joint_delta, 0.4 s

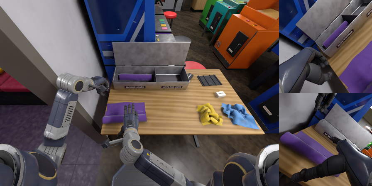R joints 17 -7 -80 107 -53 -72 57, 351 64 72, 33 5 -94, 94 9 33, 96, tips 72 -20 106, 26 139 102, 5 144 110, -17 144 99, -31 100 105. L joints 52 36 -55 112 32 -87 7, 497 207 172, 7 -2 -100, -97 25 -7, 22, tips 15 -28 125, 21 -66 126, 4 -66 126, -13 -66 121, -28 -68 110. Torso joints 605. Base. Head 0 52. Camera 107 1 660, 61 0 -79, 0 -100 0

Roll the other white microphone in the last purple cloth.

R462477507432404532595500t514500490i500502498m500505496r500501499l499504498 L500500500500500500500499t500501500i500500500m500500500r500500500l500500500 B500500500
